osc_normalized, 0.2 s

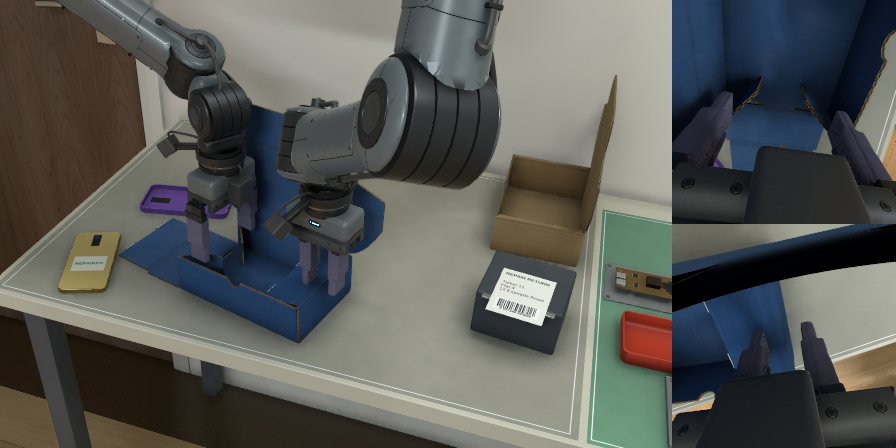R 120 -73 876, 0 0 -100, -14 -99 0, 33. L 148 105 875, 0 2 -100, -98 18 1, 94. Base. Camera -644 -406 1540, 76 32 -57, 40 -91 3

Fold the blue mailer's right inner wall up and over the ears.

[0.010, 0.036, -0.035, 0.000, 0.000, 0.000, 0.15, 0.000, 0.000, 0.000, 0.000, 0.000, 0.000, -1.00, 0.000, 0.000, 0.000]
